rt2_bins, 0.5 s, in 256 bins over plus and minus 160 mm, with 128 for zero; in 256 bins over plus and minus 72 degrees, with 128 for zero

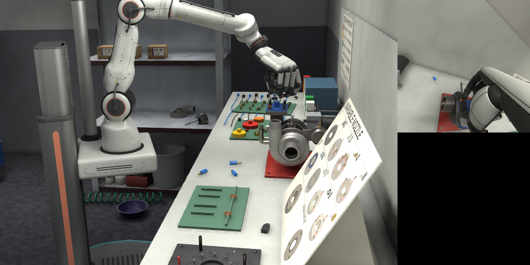R 654 -188 1033, 5 -3 -100, 69 -73 5, 0, tips 24 50 155, 26 80 157, 9 63 92, -14 59 82, -31 59 74. Base. Camera 27 -1835 1450, 17 94 -30, 98 -19 -3

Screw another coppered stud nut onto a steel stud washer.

0 127 121 129 128 128 125 254 128 128 128 128 128 128 128 128 128 128 128 128 128 128 128 128 128 128
